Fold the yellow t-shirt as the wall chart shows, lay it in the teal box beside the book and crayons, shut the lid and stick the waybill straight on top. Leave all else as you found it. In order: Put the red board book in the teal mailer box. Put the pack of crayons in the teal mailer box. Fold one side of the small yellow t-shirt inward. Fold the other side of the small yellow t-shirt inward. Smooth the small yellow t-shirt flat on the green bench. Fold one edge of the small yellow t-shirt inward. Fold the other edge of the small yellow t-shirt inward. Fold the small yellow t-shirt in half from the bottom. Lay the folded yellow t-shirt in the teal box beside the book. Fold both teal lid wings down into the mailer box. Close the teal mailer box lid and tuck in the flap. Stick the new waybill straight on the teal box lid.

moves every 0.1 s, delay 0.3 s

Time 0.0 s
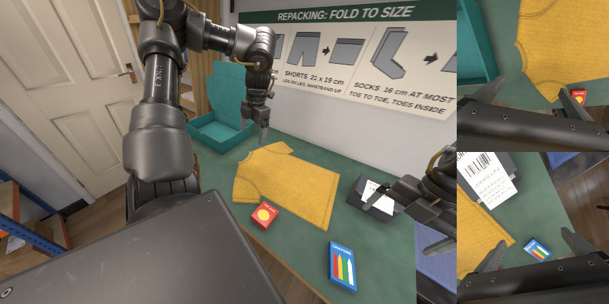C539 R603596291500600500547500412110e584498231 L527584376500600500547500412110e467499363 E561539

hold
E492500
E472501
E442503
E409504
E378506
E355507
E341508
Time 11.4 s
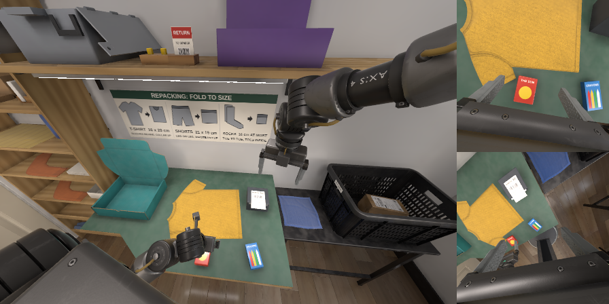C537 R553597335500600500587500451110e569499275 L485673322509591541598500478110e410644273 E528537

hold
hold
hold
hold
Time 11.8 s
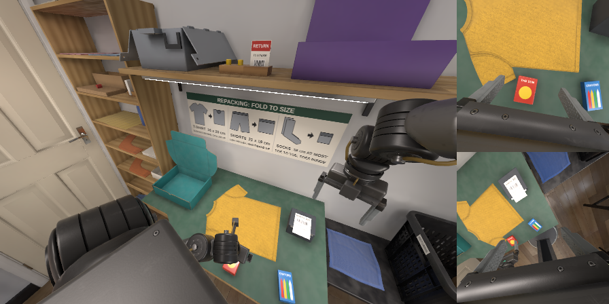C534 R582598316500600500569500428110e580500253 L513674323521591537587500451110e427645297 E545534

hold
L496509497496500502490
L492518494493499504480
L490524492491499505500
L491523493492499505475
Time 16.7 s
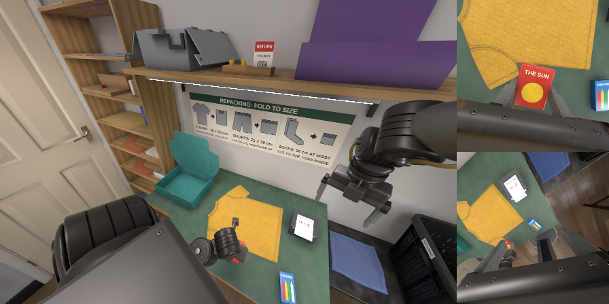C534 R583598315500600500569500427110e580500252 L510678324516594529587500452059e429647288 E546534

L469489536503500499500
L466489539503500499500
L465491540503499499500
L465492542
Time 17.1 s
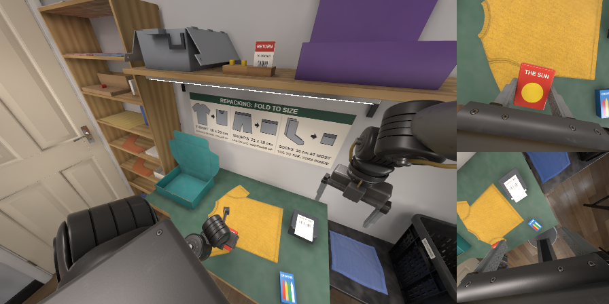C534 R583598315500600500569500427110e580500252 L501674335518593533588500452059e427647283 E546534

L465494542503499500500
L467496541
L470497539502499500500
L474498538
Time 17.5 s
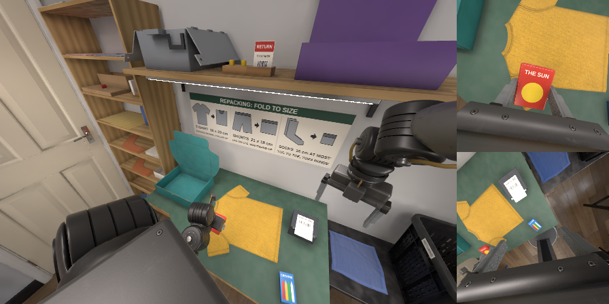C534 R583598315500600500569500427110e580500252 L487670353520591536588499453059e439650276 E546534

L478499535
L481500533
L482500533
L483500532499500501500
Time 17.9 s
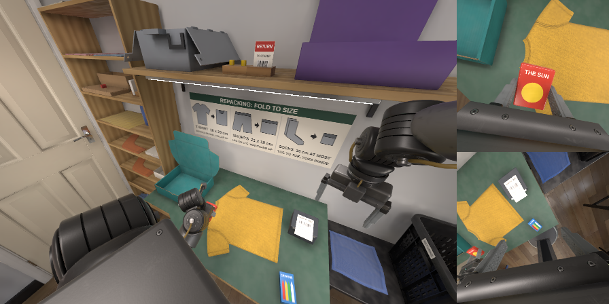C534 R583598315500600500569500427110e580500252 L478669365520591537588499453059e448652281 E546534

L484500532
L485500532499500501500
L486500532498500501500
L486499533
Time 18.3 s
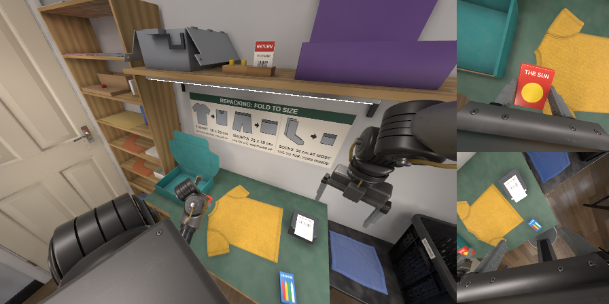C534 R583598315500600500569500427110e580500252 L471669378520591537588500453059e455652292 E546534

L487500533498499502500
L488500532498499502500
L489500532497500502500
L489500532497500502500
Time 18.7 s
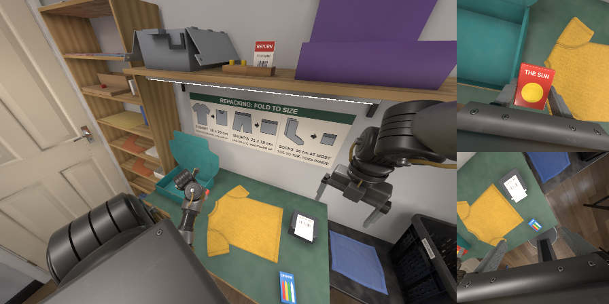C534 R583598315500600500569500427110e580500252 L466669391519592534588499453059e459649304 E546534

L490501533497500502500
L491502533497500502500
L492502532496500502500
L493501532496500502500
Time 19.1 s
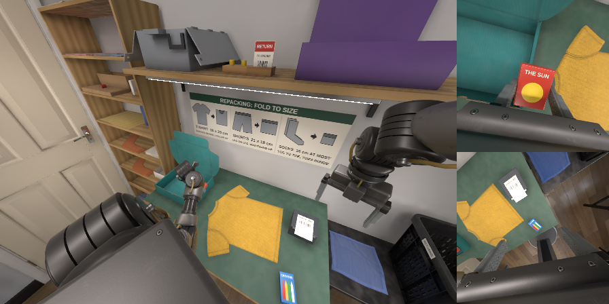C534 R583598315500600500569500427110e580500252 L462670403516594531588500453059e461644317 E546534

L493501532496500503500
L494502533495500503500
L495502532495499503500
L497502530495499503500
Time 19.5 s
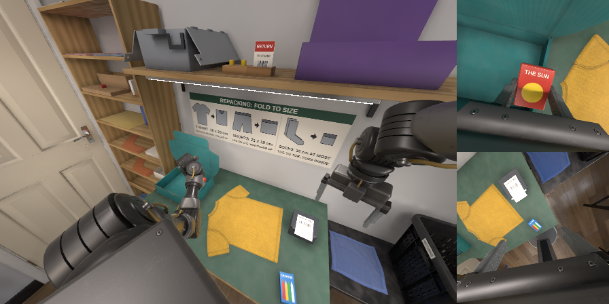C534 R583598315500600500569500427110e580500252 L459671417514596525588500453059e464635333 E546534

L499501520497500502500
hold
hold
hold
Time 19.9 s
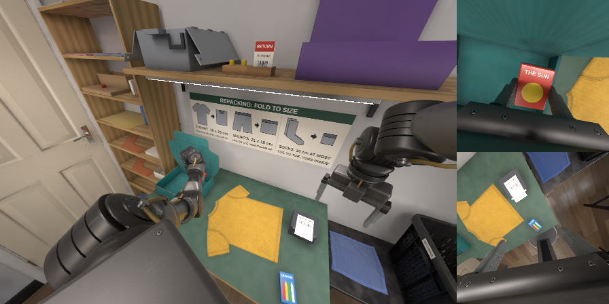C534 R583598315500600500569500427110e580500252 L457672428510598518588500453059e465624345 E546534

hold
L500500500
L500501501
L501507503499500501500
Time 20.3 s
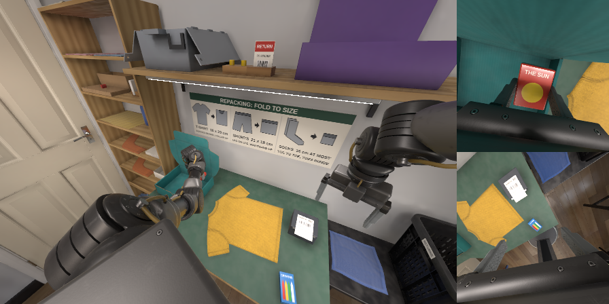C534 R583598315500600500569500427110e580500252 L457672429510598518588500453059e465624346 E546534

L502514504498500501500
L503518505498500501500
L502519505498500501500e506488511
L502519504498500501500
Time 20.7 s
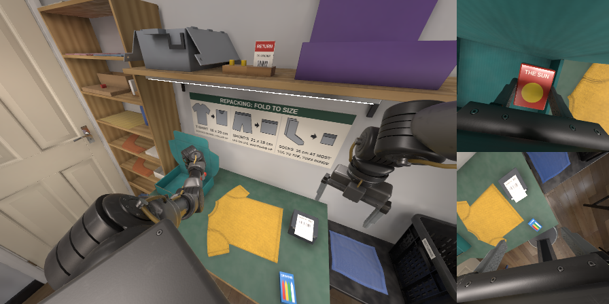C534 R583598315500600500569500427110e580500252 L457674430509598517588500453059e466624346 E546534

L501518503498500501500
L500518501
L500518500499500501500
L500518500
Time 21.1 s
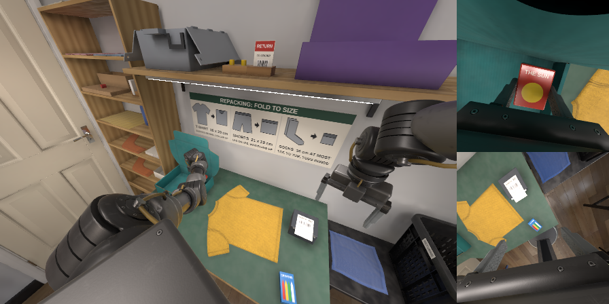C534 R583598315500600500569500427110e580500252 L458681431508599514588500453059e468619350 E546534

L500518500
L500518500
L500518500
L500517500
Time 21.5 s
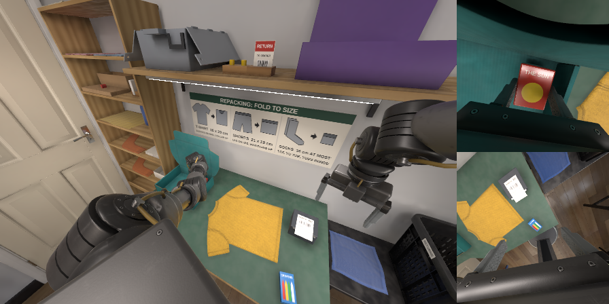C534 R583597315500600500569500427110e580500252 L458688432507599513588500453059e468617352 E546534

L500516500499500501500
L500511500
hold
hold
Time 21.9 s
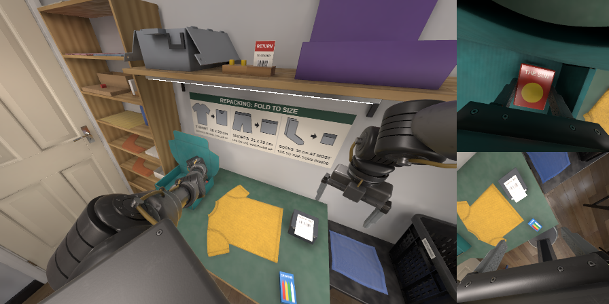C534 R583597315500600500569500427110e580500252 L458696432507599513588500453059e466615354 E546534

hold
hold
L500500500500500500509
L499500500
L498499501
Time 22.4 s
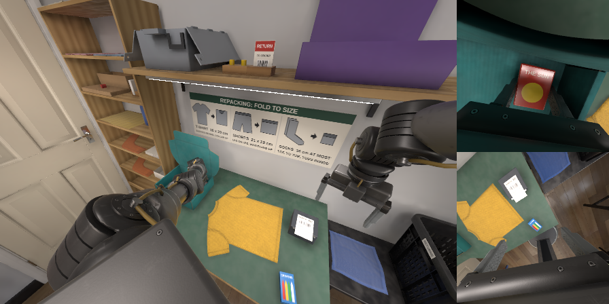C534 R583597315500600500569500427110e580500252 L458698432506599512588500453059e464612356 E546534

hold
hold
hold
L499486500502500499500
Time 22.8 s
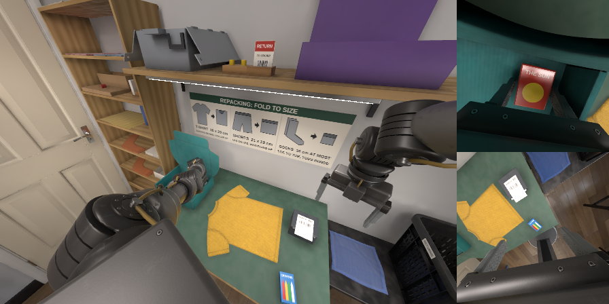C534 R583598315500600500569500427110e580500252 L458698432506599512588500453068e464611356 E546534

L498472500503500498500
L499463499503500498500
L499464498503500498500
L499468497503500498500
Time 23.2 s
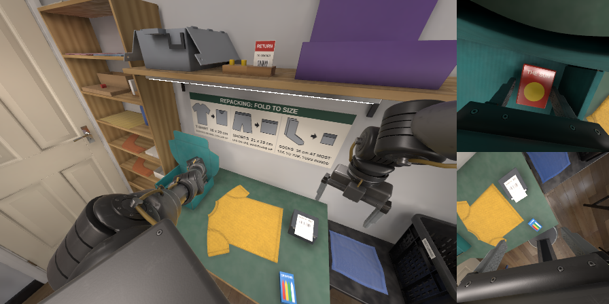C534 R583598315500600500569500427110e580500252 L457693432507599514588500453068e466615353 E546534

L499472496503500498500
L498477496503500498500
L498482496504500498500
L500487492504500498500
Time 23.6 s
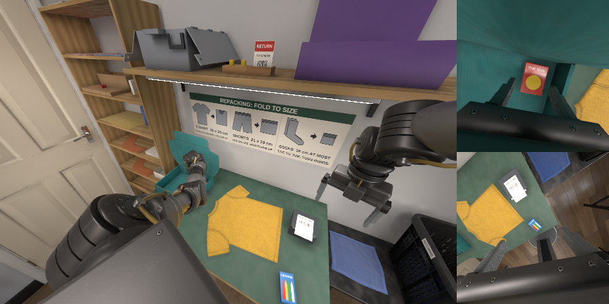C534 R583597315500600500569500427110e580500252 L457680432510598518588500453068e468621349 E546534

L504490487504499498503
L508492479505499498500
L513494472505499498500
L517494465506499498500
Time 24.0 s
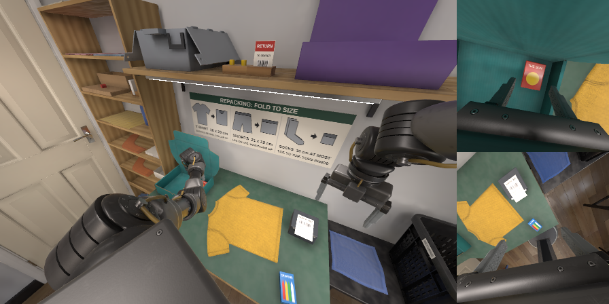C534 R583598315500600500569500427110e580500252 L457674429512596523589500454071e468626344 E546534

L521494460506498497500
L524495455505498497500
L526496453504498497503
L528497453504498498500
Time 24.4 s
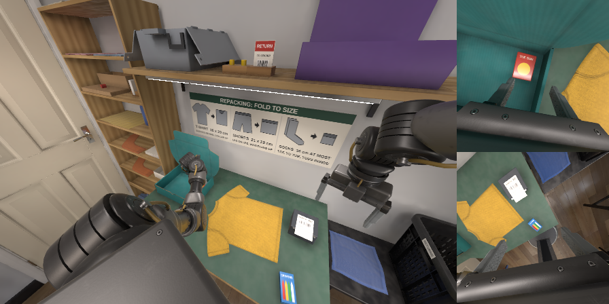C534 R583598315500600500569500427110e580500252 L462672418514594530589501455071e469634334 E546534

L529498453504498498505
L528498455503498498500e479515460
L528499457501498498500e473511466
L527499461500498499500e470506474
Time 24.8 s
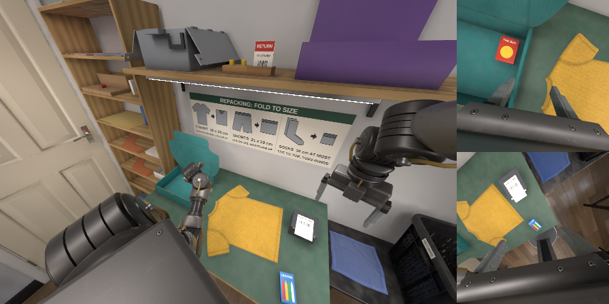C534 R583598315500600500569500427110e580500252 L471670401516592537591501458076e467645316 E546534

L527501463500498500500e468504478
L526500465500498500500e467500485
L527501464e465498491
L527500464500498499500
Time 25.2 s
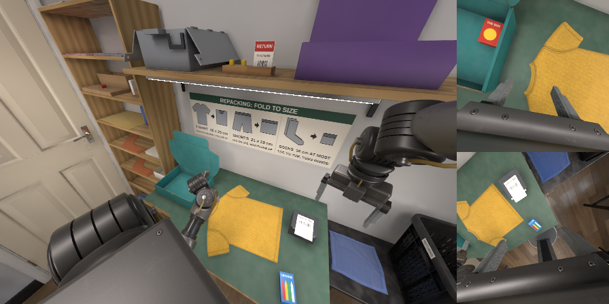C534 R583598315500600500569500427110e580500252 L482670384517591539592500460076e457650302 E546534

L528501464
L529501465499498499500
L530501465499498500500
L530502464499498500500
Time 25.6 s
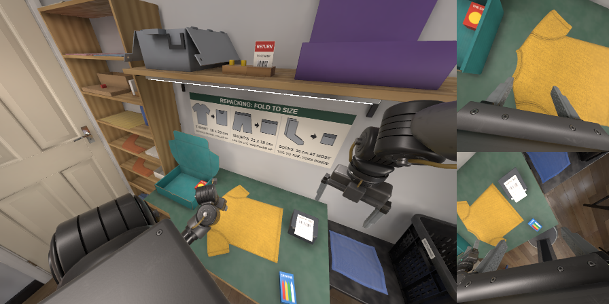C534 R583598315500600500569500427110e580500252 L493670369516590540593500463076e439648299 E546534

L530502464
L531502464499498499500
L532502464
L533503464499498500500
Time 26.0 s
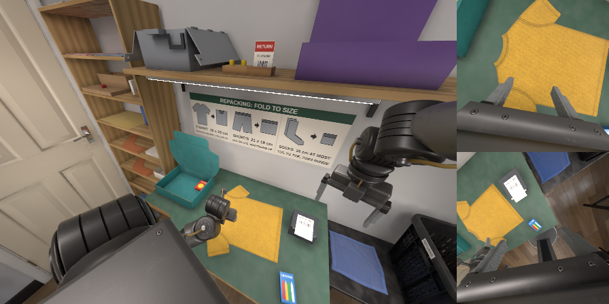C534 R583598315500600500569500427110e580500252 L503671357515591539594500465076e430643306 E546534

L533503465499498500500
L534503466499498500500
L534503466499498500500
L535504465499498500500
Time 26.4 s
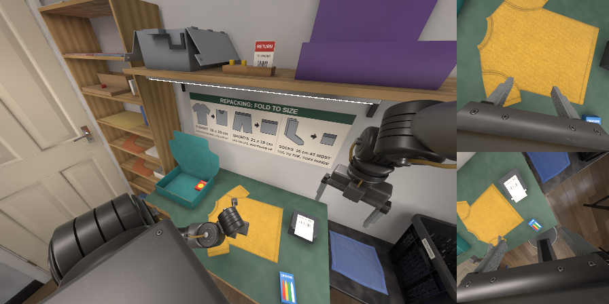C534 R583598315500600500569500427110e580500252 L514672342514591539595500468076e431638319 E546534

L535504465498497500500e543507502
L536505465e545508497
L536505466498498501500e546508492
L537506466498498501500
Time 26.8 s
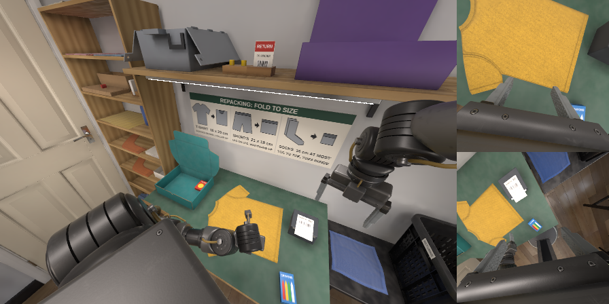C534 R583598315500600500569500427110e580500252 L529674327512592538596499471076e449640324 E546534

L538506466498497501500
L538507465498497501500
L539507465497498500500
L539508466497498500500
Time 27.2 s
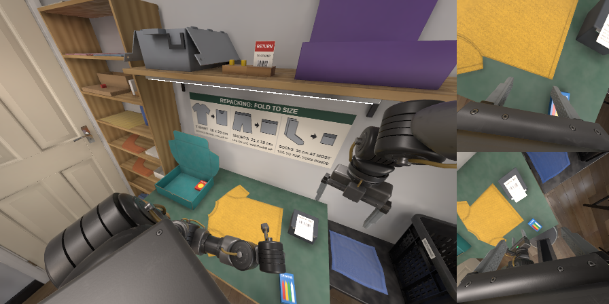C534 R583598315500600500569500427110e580500252 L541676316510592537597500474076e462642321 E546534

L537508469497498500500
L525505479
hold
L501500499500500500500
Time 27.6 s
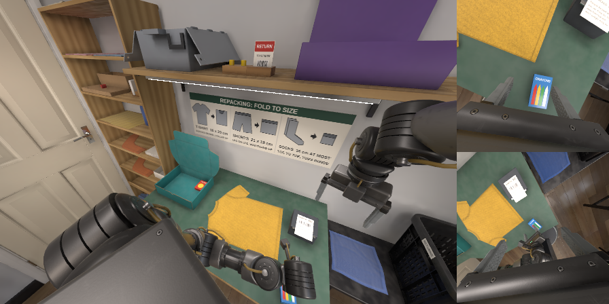C534 R583598315500600500569500427110e580500252 L555679302508594534597500477076e479644313 E546534

hold
hold
L500509499497500501500
L501519499494500501500
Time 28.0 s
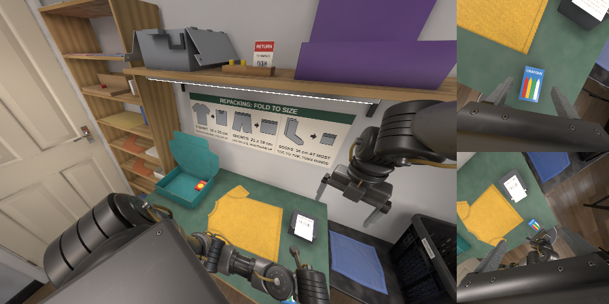C534 R583598315500600500569500427110e580500252 L560679299508594534598500478076e485644309 E546534

L501525499492500502500
L501525500492500501500
L501524499493500501500
L501525499493500501500
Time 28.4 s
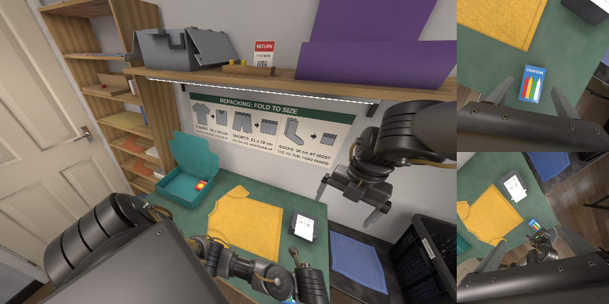C534 R582598315500600500569500427110e580500252 L560684298506596529598500478076e484645306 E546534

L501524499493500502500
L501523499493500501500
L500515499495500501500
hold
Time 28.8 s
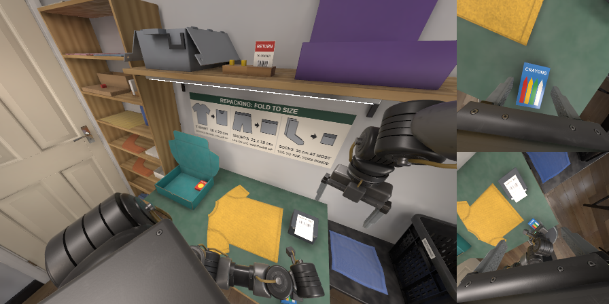C534 R583598315500600500569500427110e580500252 L561693298504598519598500478076e482648298 E546534

L500501500
L500500500
hold
L500499500500500500497
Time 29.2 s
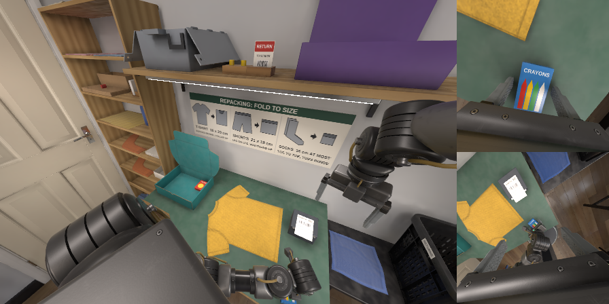C534 R583598315500600500569500427110e580500252 L561699298503599513598500478076e482649292 E546534

L500500500500500500496
hold
L500500500500500500497
hold
L500500500500500500497
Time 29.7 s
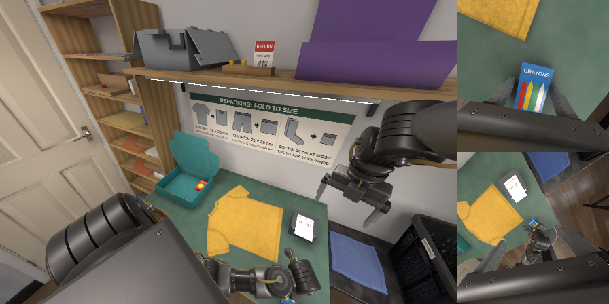C534 R583598315500600500569500427110e580500252 L561699298503599513598500478072e482649292 E546534

hold
L500500500500500500497
hold
L500499500500500500497
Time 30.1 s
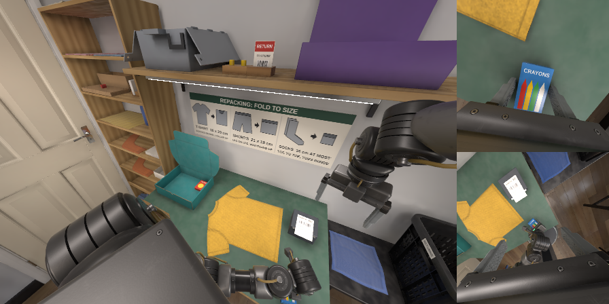C534 R583598315500600500569500427110e580500252 L561699298503599513598500478066e482649292 E546534

hold
L500500500500500500497
hold
L500500500500500500497
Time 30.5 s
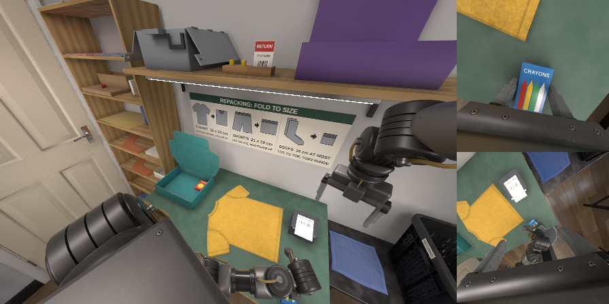C534 R583598315500600500569500427110e580500252 L561698298503599513598500478060e482649292 E546534

hold
L500500499500500500497
hold
hold
